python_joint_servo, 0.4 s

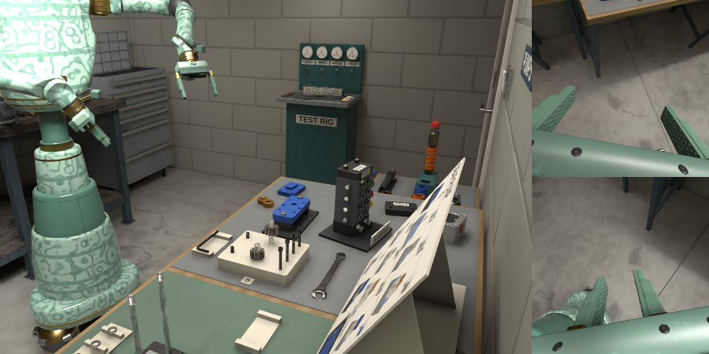R joints 55 24 -88 83 73 -47 -173, 459 2 128, 22 52 -82, 92 -39 0, 35. L joints 87 64 -113 101 -134 41 34, 521 341 244, 56 -13 -82, -22 -97 1, 110. Torso joints 544. Base. Camera 1770 -570 506, -66 66 -35, 71 71 0
right.servo_j([0.967, 0.415, -1.536, 1.456, 1.283, -0.813, -3.016])
right.gripper.move(0.035)
left.servo_j([1.521, 1.118, -1.969, 1.771, -2.340, 0.710, 0.589])
left.gripper.move(0.110)
torso.move(0.544)
base.move(0.000, 0.000, 0.000)

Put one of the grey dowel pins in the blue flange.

right.servo_j([0.967, 0.413, -1.536, 1.453, 1.285, -0.813, -3.018])
left.servo_j([1.520, 1.117, -1.970, 1.768, -2.337, 0.708, 0.587])
base.move(0.015, 0.005, -0.005)
